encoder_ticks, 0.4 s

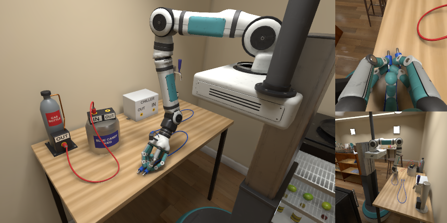R joints -18 80 114 111 49 -54, 312 267 16, -12 70 -71, 67 -47 -58, 14, tips 0 -20 147, 19 -6 147, 3 2 141, 12 -17 93, -14 -7 146. Torso joints 924. Base. Camera -162 668 606, 61 -65 -45, -71 -70 5
1844,2953,3349,3312,2601,1433,14,0,-20,147,19,-6,147,3,2,141,12,-17,93,-14,-7,146,924,0,0,2048

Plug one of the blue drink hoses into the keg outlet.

1844,2953,3349,3312,2601,1434,19,0,-16,144,20,-6,147,-9,-10,127,12,-17,94,0,0,136,924,0,0,2048
